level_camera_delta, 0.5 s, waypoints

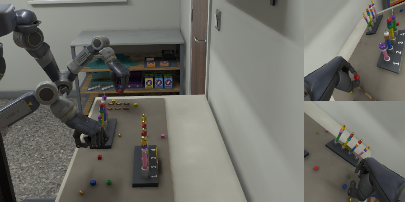R -209 572 952, 0 100 0, 100 0 1, 14, tips 17 26 106, 17 68 108, 7 44 74, -10 40 66, -21 39 59. L -164 571 1477, 0 100 0, -81 0 58, 5, tips 15 -32 125, 16 -60 126, 7 -44 65, -10 -41 58, -22 -40 53. Base. Camera 1462, -1 39 92, 100 3 0

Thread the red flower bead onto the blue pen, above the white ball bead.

R500500500t500500500m500500500r500500500l500500500 L470440394500529500495t501490497i501510497m500500500r500500500l500499499 B500500500
